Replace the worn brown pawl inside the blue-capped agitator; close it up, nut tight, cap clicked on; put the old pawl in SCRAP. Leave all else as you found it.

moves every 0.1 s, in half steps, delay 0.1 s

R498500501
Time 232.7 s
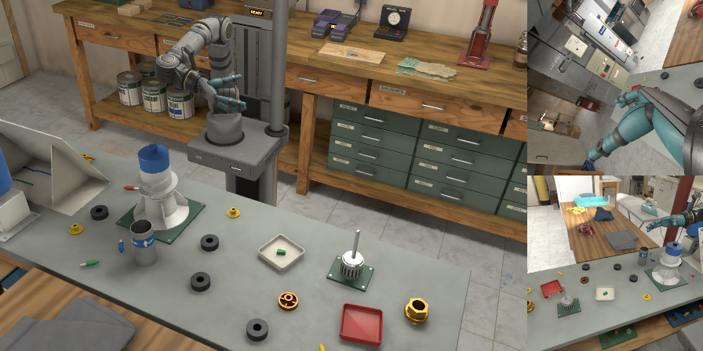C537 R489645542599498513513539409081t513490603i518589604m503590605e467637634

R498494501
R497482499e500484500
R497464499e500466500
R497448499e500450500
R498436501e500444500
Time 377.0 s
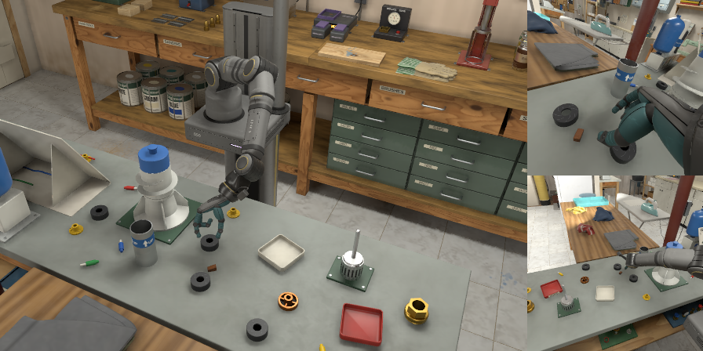C537 R469734495499587450400500503025t513513604i513565605m505536562e503657588

hold
hold
hold
R493508488500482500500t500502500i500498500
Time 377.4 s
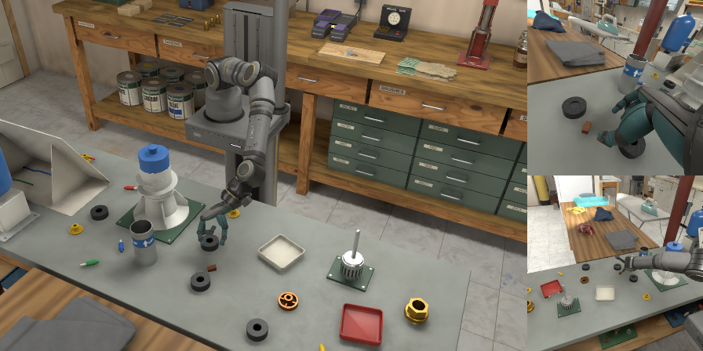C537 R470735494500587450400500501025t513513604i513565605m505536562e503657588

R489518474498466501500t500505500i500495500
R487532464498458501500t500502500i500498500
R492542460500464500500t500506499i500494499m500500499
R496546465500476500500t500499500i500501500m500501500
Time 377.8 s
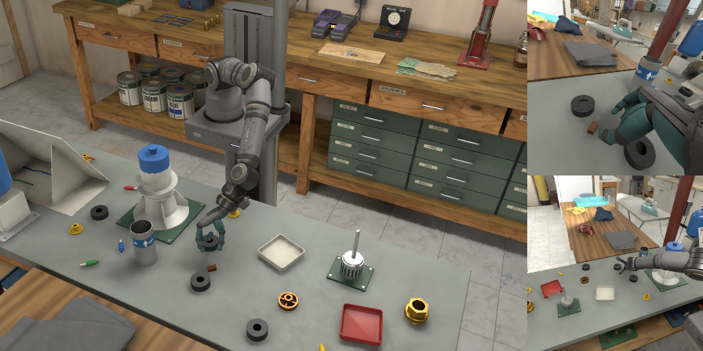C537 R469740489509587451402500481020t513516604i513562605m505536562e500659586

R500544470
R503540475m500500501
R502536480
R504526488
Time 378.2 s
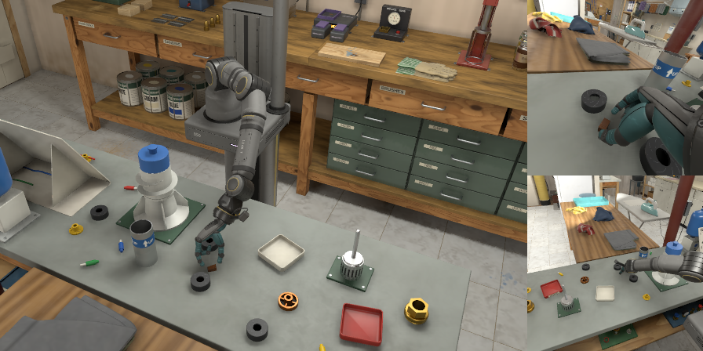C537 R470747484512587452403500476022t513515604i513563605m505537563e497667582

hold
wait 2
Rt500503500i500498500
Rt500506500i500496500
Ri500496500
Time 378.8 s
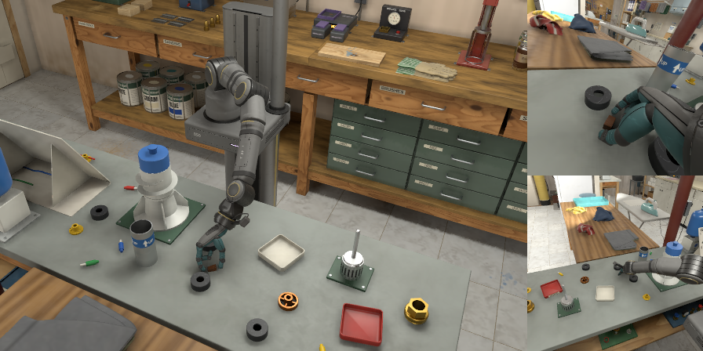C537 R470749484512587451403500476020t513516604i513562605m505537563e496669582

Rt500505500i500496500
Rt500504500i500496500
Rt500504500i500496500
Rt500504500i500495500
Rt500501500i500498500
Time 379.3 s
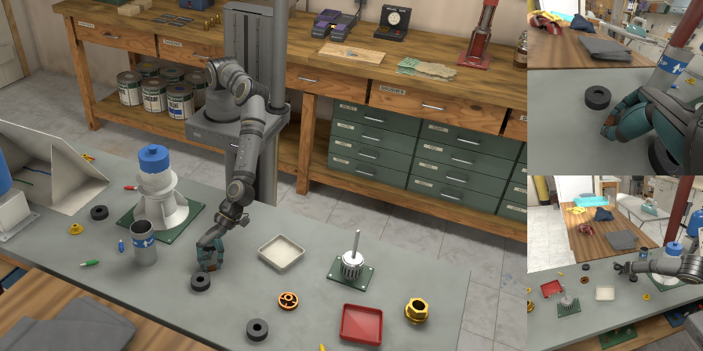C537 R470749484512587451403500476011t513523605i513556605m505536562e496669582

Rt500505498i500495498m500500498
Rt500509497i501491497m500500497
Rt500510497i501490497
Rt501510498m500500497
Rm500500497
hold
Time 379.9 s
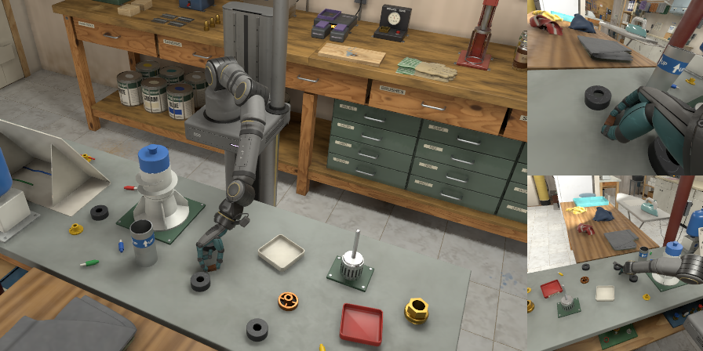C537 R470749484512587451403500476010t513524604i513556605m505537559e496669582

Rm500500497
hold
hold
R497480499m500500498
R498456501
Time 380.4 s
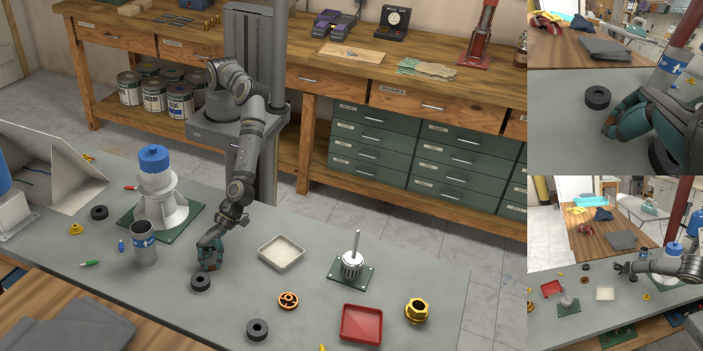C537 R470748484512587451403500476010t513524604i513556605m506537555e496668582

R494420507500504500500
R489394515500510500500t500510497m500501498
R483376522500516500500
R478368531500522500500
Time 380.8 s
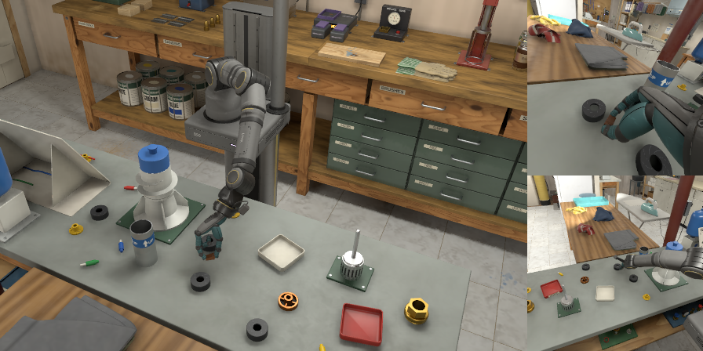C537 R469733485510586451402500480010t513524604i513556605m506538553e497657585

R475366534500524500500
R474366537500526500500
R474368537502526499500
R474370537502526499500
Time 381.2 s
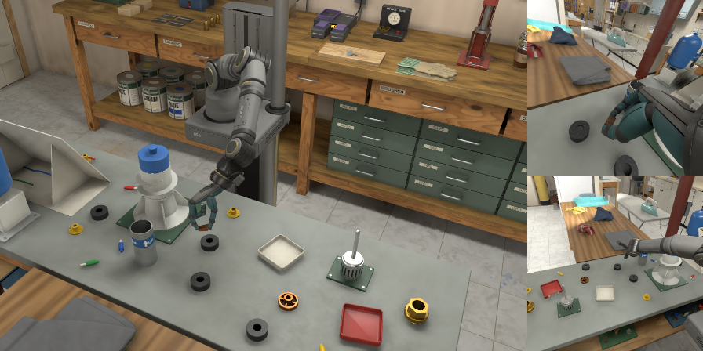C537 R465711491503586450400500494010t513524604i513556605m506538553e497644591

R476384531500522500500
R480406525500518500500
R485440517500512500500
hold
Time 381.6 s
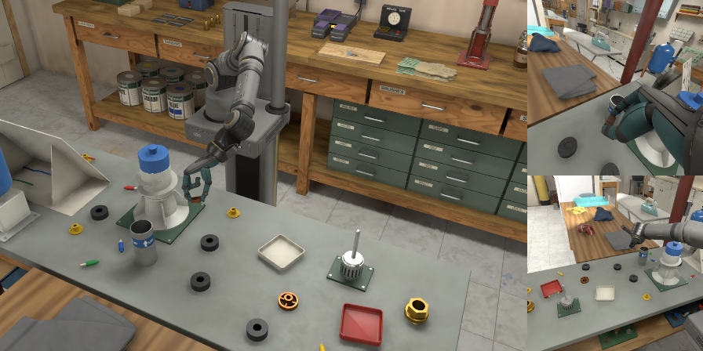C537 R461694495497586450400500505010t513524604i513556605m506538553e495637596

hold
hold
hold
B500502500
B500508500
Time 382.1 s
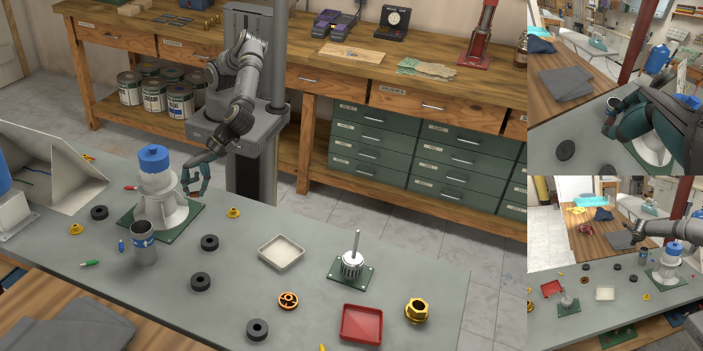C537 R461693496497586450400500506010t513524604i513556605m506538553e495636596

B500517500
B500526500
B500535500
B499543500
